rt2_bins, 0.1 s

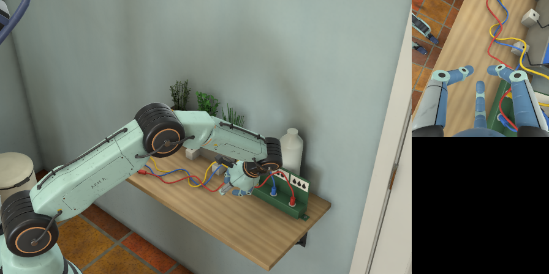R 572 64 87, -16 52 -84, 96 27 -2, 30, tips 0 -23 146, 20 12 146, -20 11 147. Base. Camera -115 -1028 1290, 38 69 -62, 87 -49 0

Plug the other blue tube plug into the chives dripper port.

0 123 135 128 119 118 152 201 128 128 128 128 128 128 128 128 128 128 128 128
